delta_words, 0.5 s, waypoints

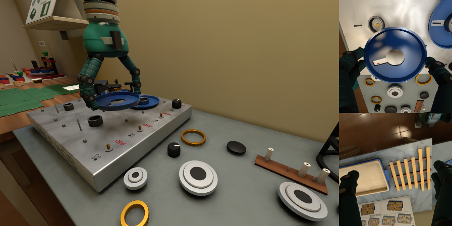R 399 -36 -308, 0 100 1, -71 0 71, 126, tips 0 -75 146, 12 74 147, -12 74 147. L -129 104 315, 0 100 0, 64 0 77, 104, tips 0 62 146, 12 -60 147, -12 -60 147. Base. Head 45 26. Camera 238, 0 44 90, 100 0 0

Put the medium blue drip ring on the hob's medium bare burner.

R right 0 L left 69 down 20 near 2 cw 14 close 15t500491501i500507501m500507501 B500500500 E499500
